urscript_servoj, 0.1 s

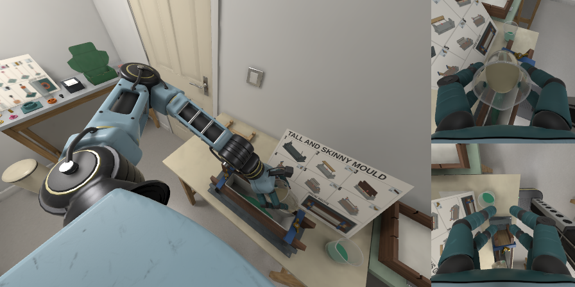R joints 74 91 -67 130 94 -95 -140, 347 -341 1176, 0 0 -100, -100 1 0, 20, tips 19 -18 131, 19 18 131, -19 18 131, -19 -18 131. L joints 94 51 -113 137 -126 34 -58, 358 -6 1127, 24 -66 -71, -94 -33 -1, 55, tips 19 34 131, 19 -37 131, -19 -38 131, -19 34 131. Torso joints 879. Base. Head 39 51. Camera 112 47 1573, 49 40 -78, 63 -78 0
servoj([1.2850, 1.5915, -1.1755, 2.2766, 1.6453, -1.6499, -2.4457]) # right
rq_move(210) # right
set_thumb([0.019, -0.018, 0.131]) # right
set_index([0.019, 0.018, 0.131]) # right
set_middle([-0.019, 0.018, 0.131]) # right
set_ring([-0.019, -0.018, 0.131]) # right
servoj([1.6452, 0.8821, -1.9720, 2.3988, -2.2036, 0.5887, -1.0125]) # left
rq_move(129) # left
set_thumb([0.019, 0.034, 0.131]) # left
set_index([0.019, -0.037, 0.131]) # left
set_middle([-0.019, -0.038, 0.131]) # left
set_ring([-0.019, 0.034, 0.131]) # left
set_torso([0.879])
set_base([0.000, 0.000, 0.0000])
set_head([0.6823, 0.8888])

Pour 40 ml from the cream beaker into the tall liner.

set_middle([-0.019, 0.019, 0.131]) # right
servoj([1.5285, 0.9714, -1.9627, 2.4133, -2.3870, 0.4726, -0.9831]) # left
rq_move(162) # left
set_thumb([0.019, 0.025, 0.129]) # left
set_index([0.019, -0.020, 0.128]) # left
set_middle([-0.019, -0.020, 0.128]) # left
set_ring([-0.019, 0.018, 0.128]) # left
set_base([0.000, 0.000, 0.0002])
